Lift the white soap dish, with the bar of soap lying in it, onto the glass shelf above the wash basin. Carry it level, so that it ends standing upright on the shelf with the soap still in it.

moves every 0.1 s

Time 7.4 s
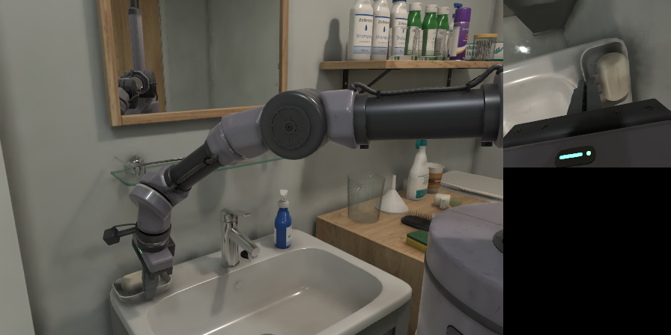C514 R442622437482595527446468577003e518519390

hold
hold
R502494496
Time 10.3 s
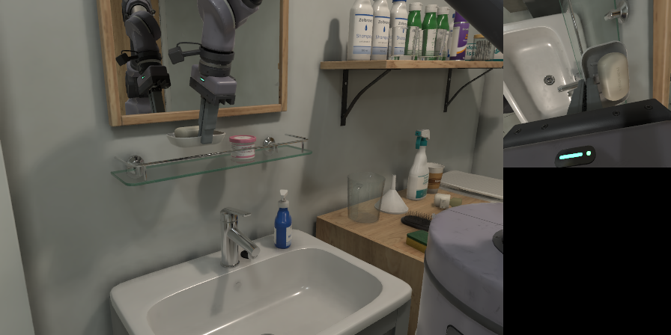C514 R474538455481595525445469578003e548453390

hold
hold
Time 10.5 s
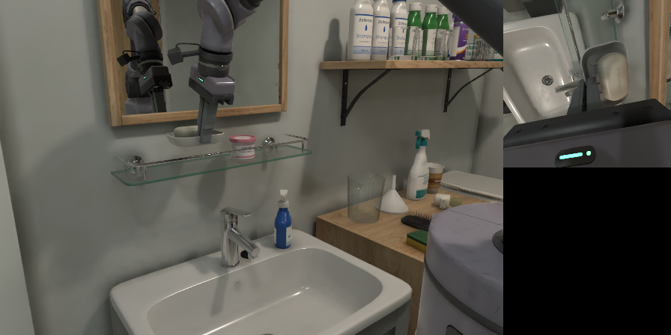C514 R473538456481595526446468578003e547453391

hold
R495503508501500500500
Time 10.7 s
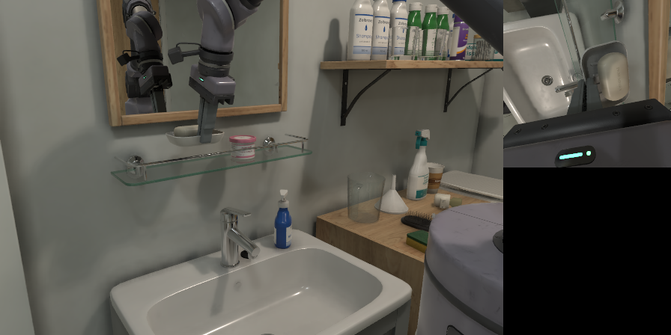C514 R473538456481595526446468577003e547453391

R490507515
R489511516
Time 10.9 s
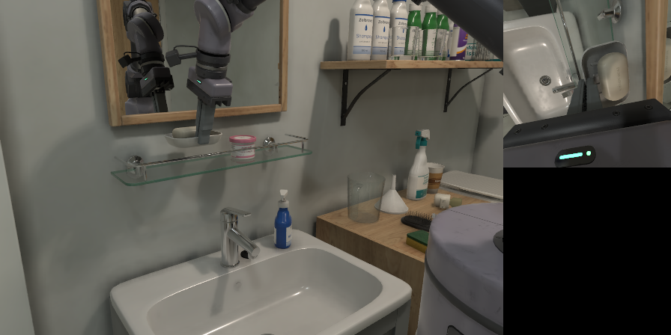C514 R471540459482595526445468577003e545457393

R491514513
R494515509
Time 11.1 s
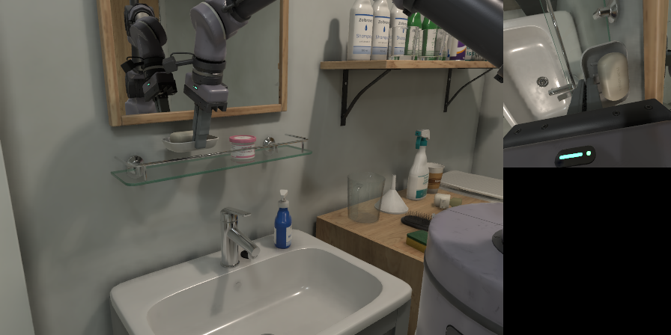C514 R469543462482595526445468577003e543461396

R495516506
R496514504501500501500
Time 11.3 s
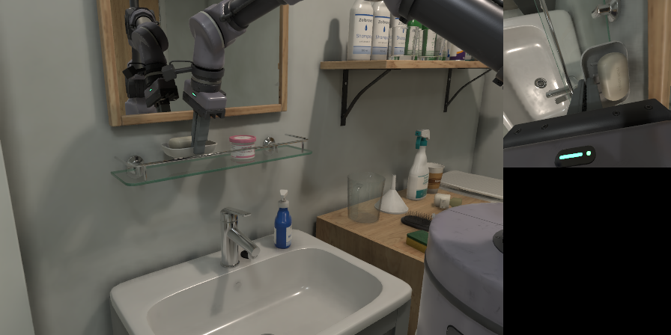C514 R468547464481595526445468577003e541463397

R498512503
R499508502
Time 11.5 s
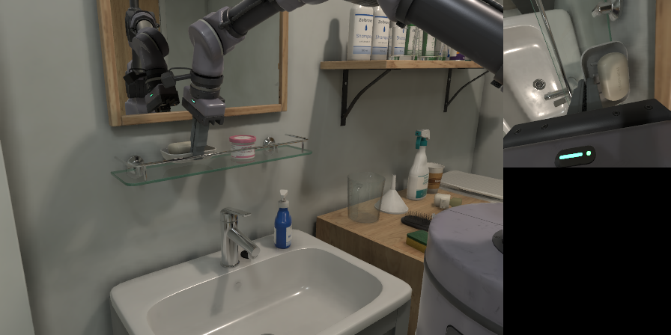C514 R467550464481595527446467577003e541465398

R499506501
R499506501
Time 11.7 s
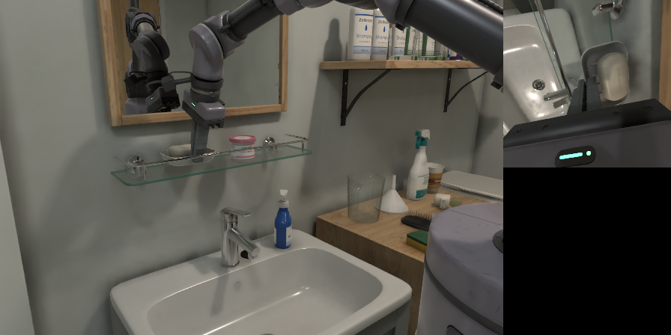C514 R467552465481594527446467577003e540466398

R499505501
hold
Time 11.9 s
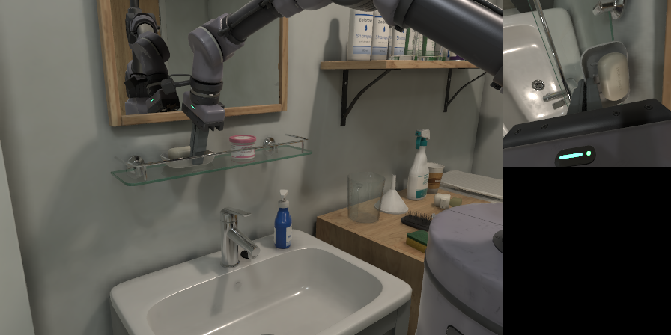C514 R467552465481594527446467577003e540466398

hold
R500499500
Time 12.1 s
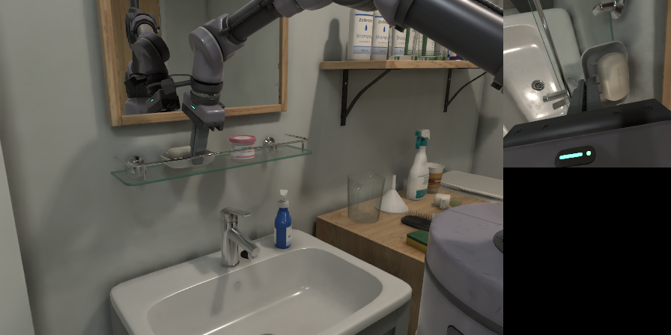C514 R467552465481594527446467577003e540466398

hold
hold
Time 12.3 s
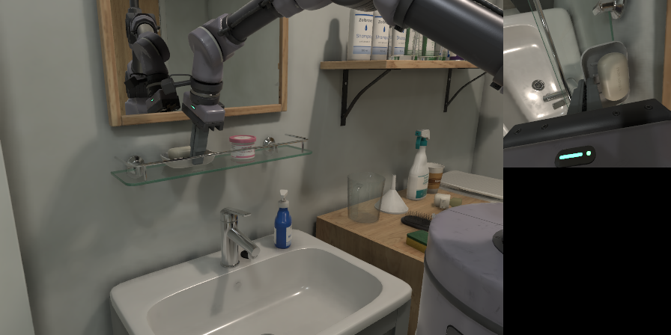C514 R467552465481594527446467577003e540466398

hold
R500500500500500500510
R500500500500500500508
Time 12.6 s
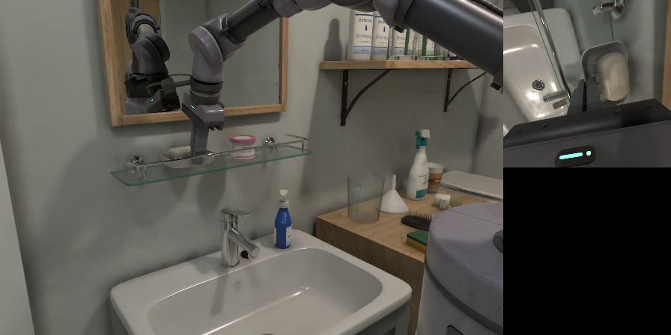C514 R467552465481595526446468577003e540466399

hold
hold
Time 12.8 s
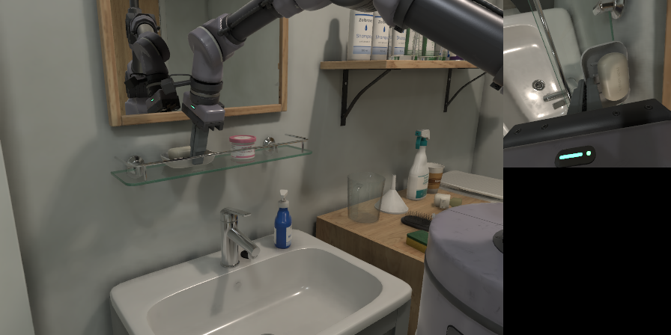C514 R467552465481595527446467577010e540466399

hold
hold
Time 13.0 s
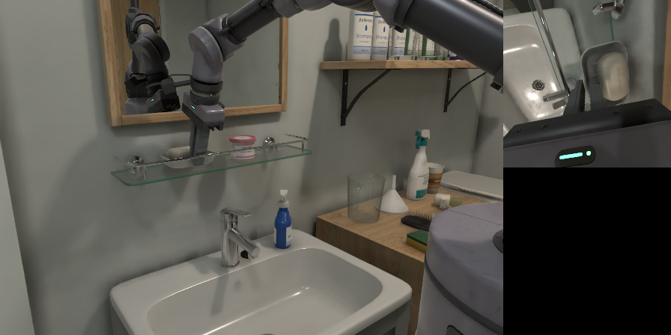C514 R467552465481594527446467577011e540466399

R500497499
R502490497
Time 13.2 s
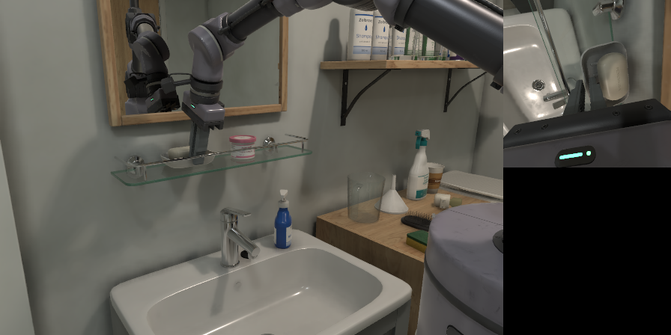C514 R467551464481594527446467577011e540466398

R504482495
R505476493
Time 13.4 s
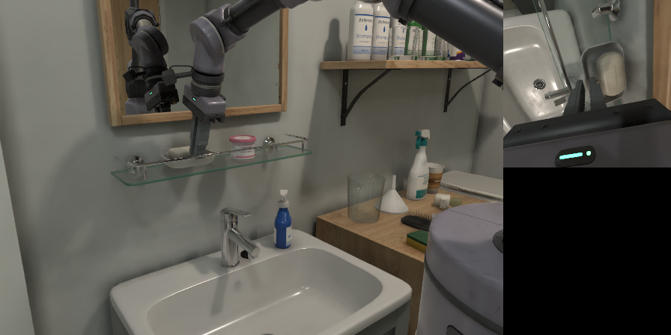C514 R468548464481594527446467577011e541463397

R508474490500500500527
R512475484
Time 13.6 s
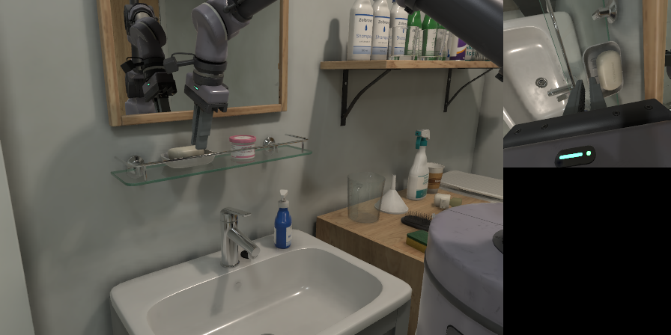C514 R470541461480594527446467577011e544459395

R517477477500500499540
R521480471500500499540
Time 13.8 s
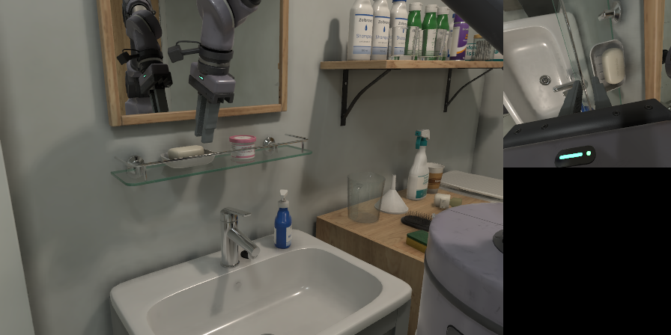C514 R474536455481594528446466577032e548453391

R521484470499500500540
R517489476499500500540
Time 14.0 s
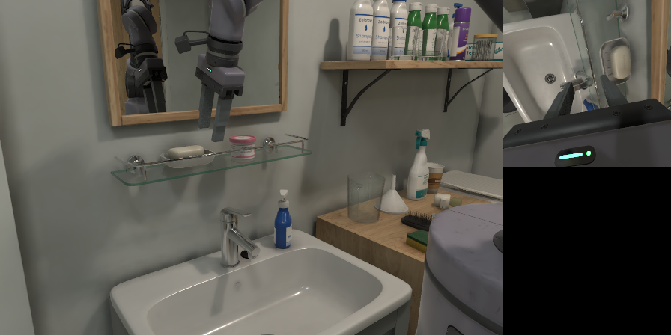C514 R479532448480594528446466577052e553446386

R512494484499500499540
R505498493499500499540
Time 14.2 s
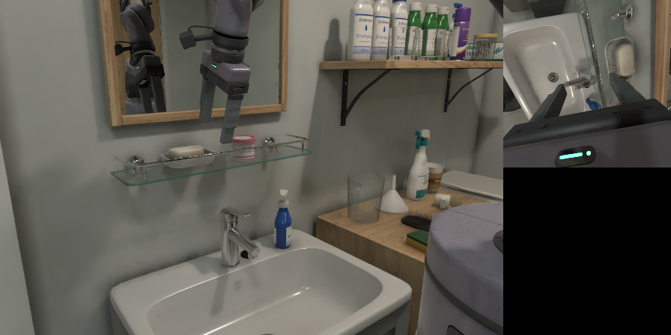C514 R481531446480594527446466577093e556444383

R501500499499500499527
hold
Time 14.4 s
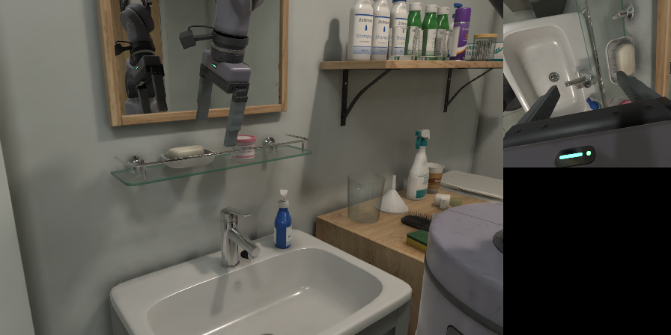C514 R481531446481594527445467577110e556443383

hold
hold
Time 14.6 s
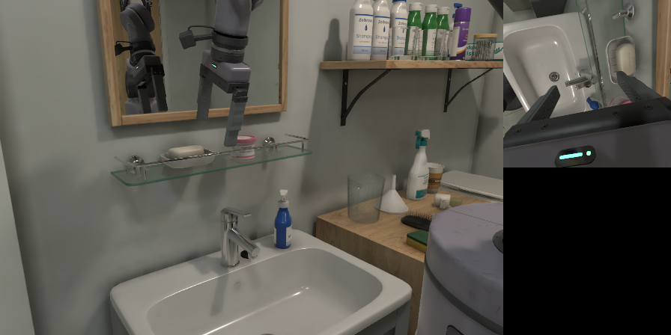C514 R481531446481594527445467577110e556444383

R500500500
hold
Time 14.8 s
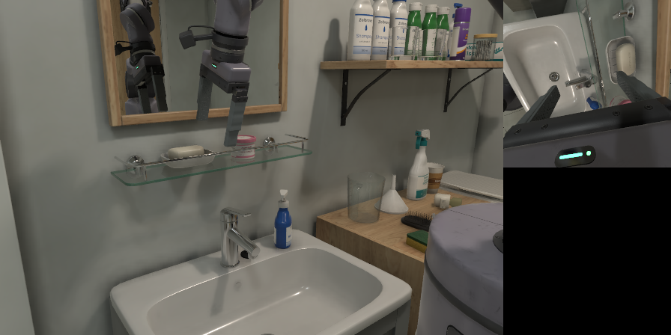C514 R481531446481594527445467577110e556444383

hold
hold
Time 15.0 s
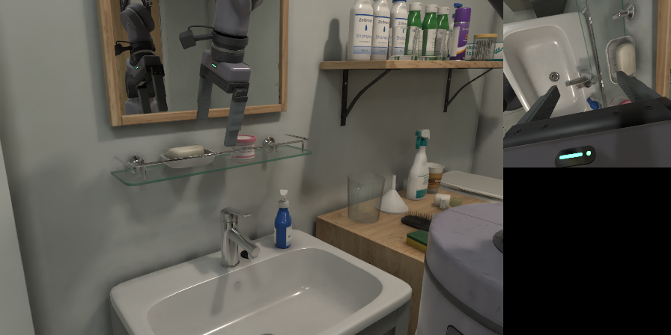C514 R481531446481594527445467577110e556444383

hold
hold
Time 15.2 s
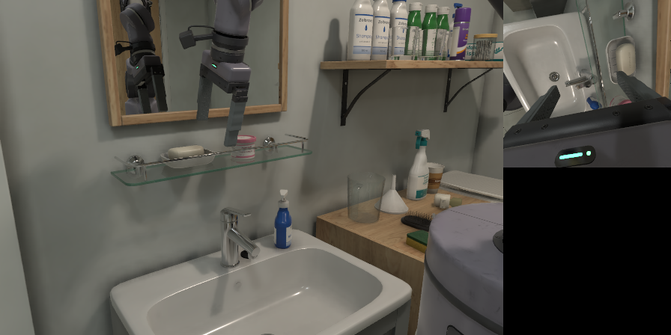C514 R481531446481594527445467577110e556444383

done
